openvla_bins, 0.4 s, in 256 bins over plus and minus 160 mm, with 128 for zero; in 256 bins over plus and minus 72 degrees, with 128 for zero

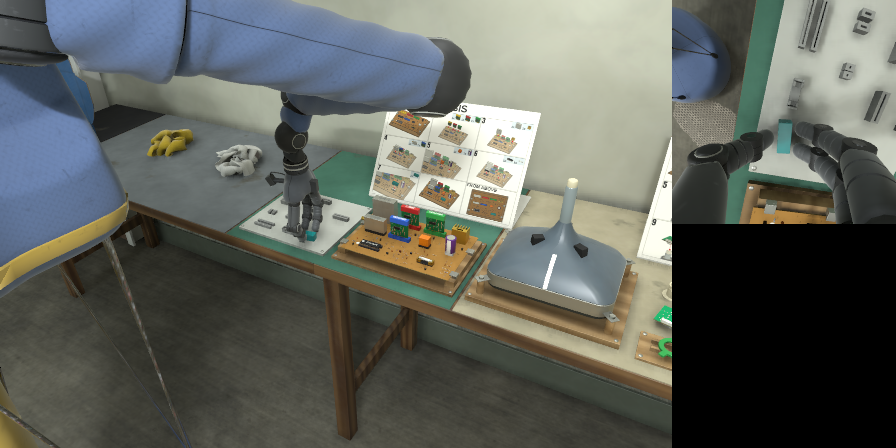R -77 13 1351, 9 81 58, 37 -57 73, 25, tips 0 -25 176, 15 23 178, -15 23 178. Base. Camera 1520, -6 -85 -53

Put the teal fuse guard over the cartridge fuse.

128 130 129 128 128 128 40 128 130 128 128 127 128 128 127 128 128 128 128
